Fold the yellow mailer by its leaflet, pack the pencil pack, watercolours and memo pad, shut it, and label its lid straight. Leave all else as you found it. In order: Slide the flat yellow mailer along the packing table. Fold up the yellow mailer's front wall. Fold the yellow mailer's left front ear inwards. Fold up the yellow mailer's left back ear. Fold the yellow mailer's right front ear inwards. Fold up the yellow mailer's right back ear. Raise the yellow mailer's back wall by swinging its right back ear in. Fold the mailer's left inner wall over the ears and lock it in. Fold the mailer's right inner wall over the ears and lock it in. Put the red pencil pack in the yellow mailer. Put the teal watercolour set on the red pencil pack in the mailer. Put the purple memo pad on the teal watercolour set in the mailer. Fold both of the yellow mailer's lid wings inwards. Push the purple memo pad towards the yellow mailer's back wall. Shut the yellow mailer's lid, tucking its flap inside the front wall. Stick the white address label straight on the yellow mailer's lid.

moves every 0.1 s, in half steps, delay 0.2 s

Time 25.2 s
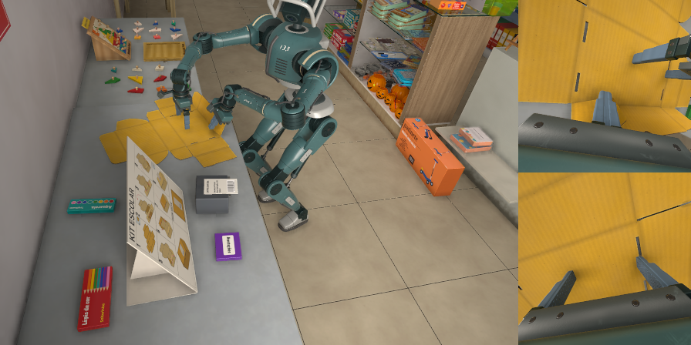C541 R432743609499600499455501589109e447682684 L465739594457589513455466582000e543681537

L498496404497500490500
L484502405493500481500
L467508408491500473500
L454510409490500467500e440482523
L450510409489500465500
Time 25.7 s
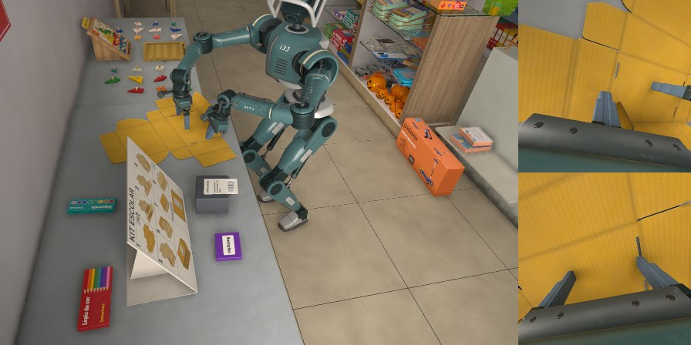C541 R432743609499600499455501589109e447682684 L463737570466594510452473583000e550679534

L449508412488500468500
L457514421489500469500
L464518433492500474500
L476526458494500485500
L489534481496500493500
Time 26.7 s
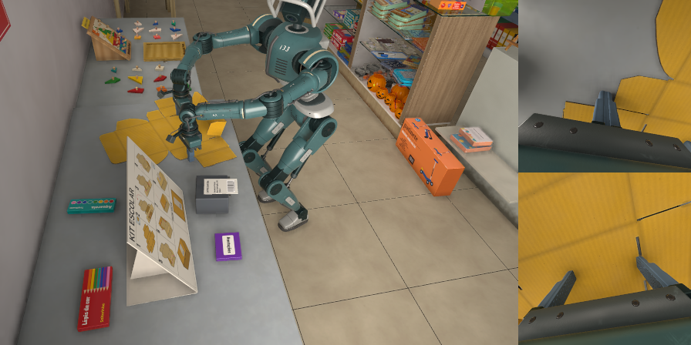C541 R432743609499600499455501589109e447682684 L450744544500600500447500585000e523679549

hold
L492508507
L488506511
L487506514
L490506510
L492506507
hold
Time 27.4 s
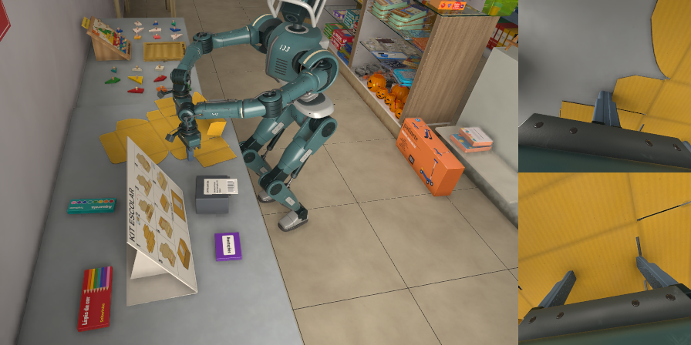C541 R432743609499600499455501589109e447682684 L449744545500600500447500585000e522679550

hold
L495502503507500505500
L495496503517500509500
L494490506524500514500
L492484507532500519500e532502475
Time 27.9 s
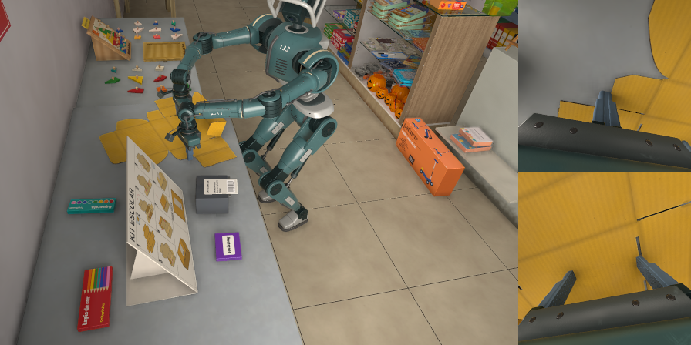C541 R432743609499600499455501589109e447682684 L448744546499600501447498585000e523680550

L492480509534500519500
L489476513533500520500
L487478517532500519500
L483480522528500516500
L481482527520500511500
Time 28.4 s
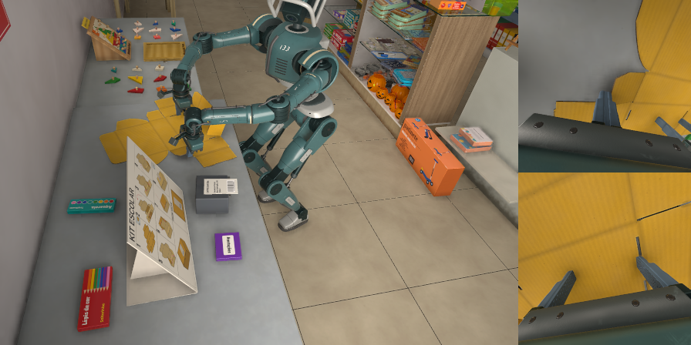C541 R432743609499600499455501589109e447682684 L448739547483595527450468580000e530681544

L479486531513500506500
L479488528500500500500
L479488531487500494500
L476488535476500486500
L474490538470500480500
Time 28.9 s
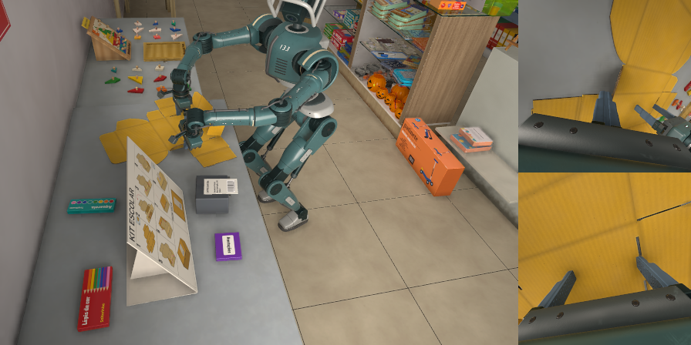C541 R432743609499600499455501589109e447682684 L444733553475588540453453575000e531683544

L472496539467500480500
L472502539467500480500
L474512538470500480500
L474518536473500481500
L476530535481500488500
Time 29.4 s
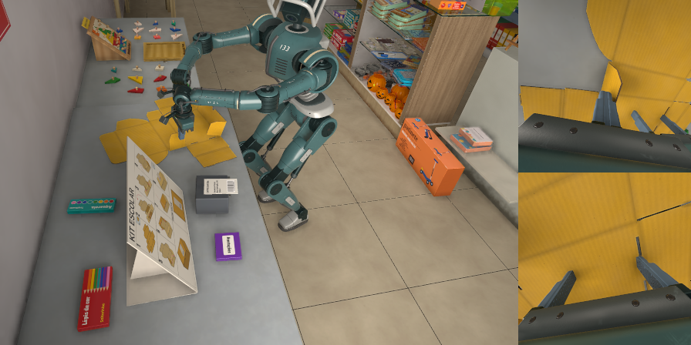C541 R432743609499600499455501589109e447682684 L438731563490598515448483584000e517675555

L477538532492500493500
L484544523
L488540516500500500500
L491526508
L494514501
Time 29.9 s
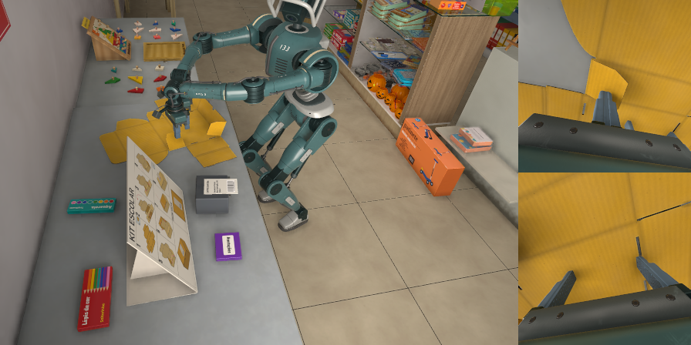C541 R432743609499600499455501589109e447682684 L432738572500600500447500585000e506677570

L496506500
hold
hold
hold
R502526508502498496460 L500490496500500500540e504482491
R501512509502498496460 L505474488500500500540e508476482
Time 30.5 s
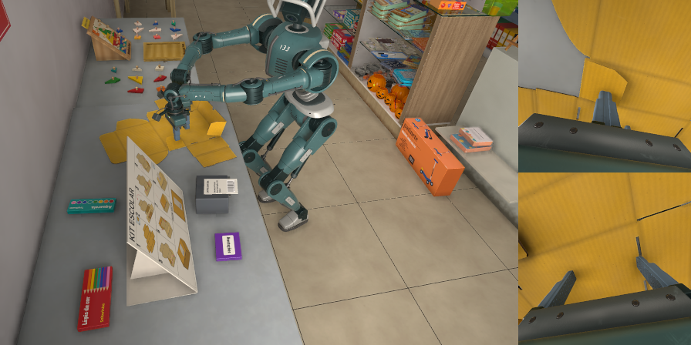C541 R432743609499600499455501589109e447682684 L431741573500600500447500585000e506679571

R501486513502498499460 L512456477500500500540
R500458523502498499460 L519446468500500500540
R497432539500494500460 L528446472500500500540
R495426556500492500460 L534454487500500500540
R493428569500492500460 L538470522500500500540e526476462
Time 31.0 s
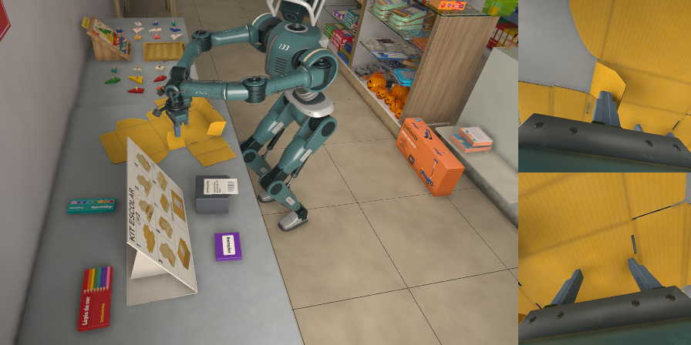C541 R432739612500600500454500589077e446679686 L434732569499600500447500585000e509673565

R498430573497492499460 L539484559500500500540e523480473
R509446576491494501460 L536508578501500497540
R520466579484496500460 L528530581501500497540
R533484580476498502500 L520556567500500500537
R543498582470500501500 L515568547
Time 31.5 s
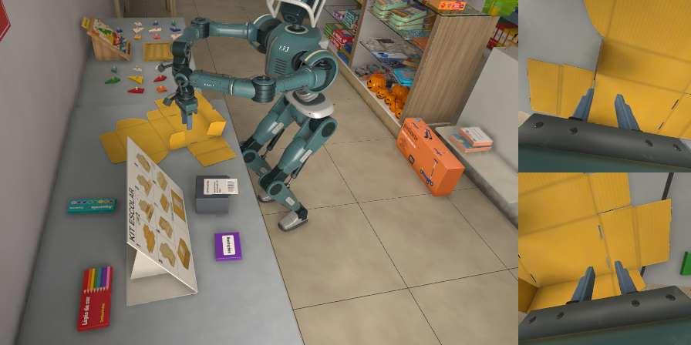C541 R432720630499600496448503585032e443671707 L444726577500600500447500585043e516668557

R547504581469500502500 L510562525
R548510579469500502500 L504548511
R546528563471500503500 L502538503
R540544546478500501500 L500530500
R533550525486500499500 L499528498e498506504
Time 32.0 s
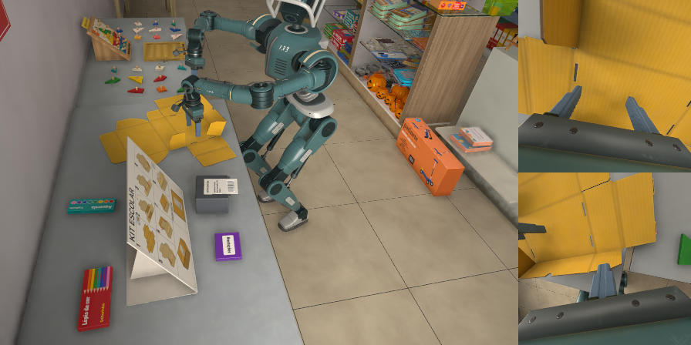C541 R442719652498595470447524581000e451675743 L447741588500600500447500585080e515676558

R523544512490500499500 L499526498
R509530504 L499534498
L499538498
hold
R496502498
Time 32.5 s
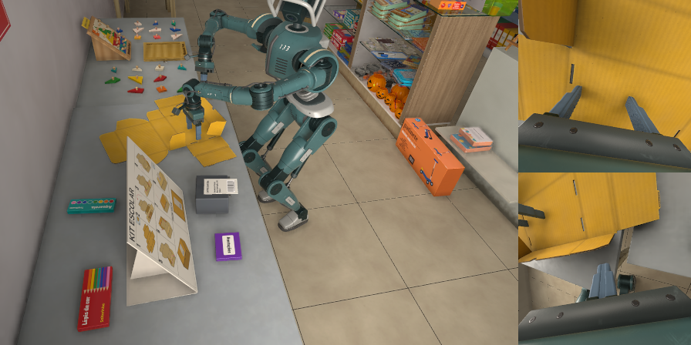C541 R450729659497590457446535577000e460679757 L447744588499600500447500585080e514677558

hold
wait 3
R493504495
R491504496
hold
hold
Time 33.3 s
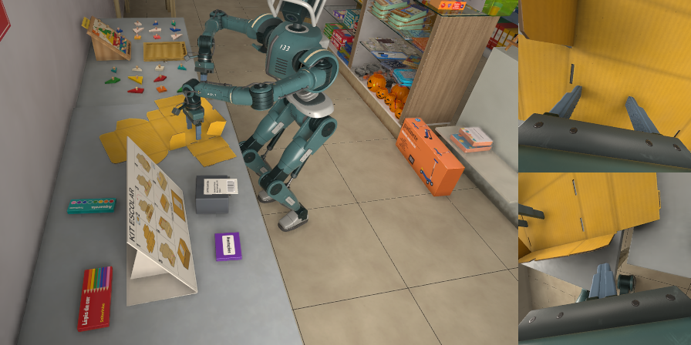C541 R450729658497590457446535577000e460679757 L447744588500600500447500585080e514677558

hold
R491514492499500503500
R486528483497502506500
R479542475493504511500
R471548470492504514500
R462540474494504513500
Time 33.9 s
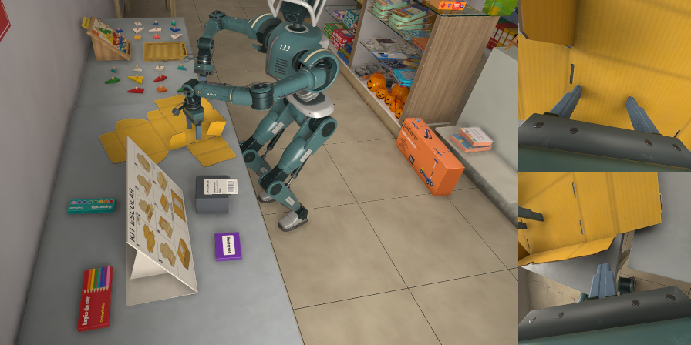C541 R448732657495590456446534577000e459680756 L447744588500600500447500585080e514677558

R454526476496504509500
R450508474
R451494468
R458484460e474496459
R466482453e472490456
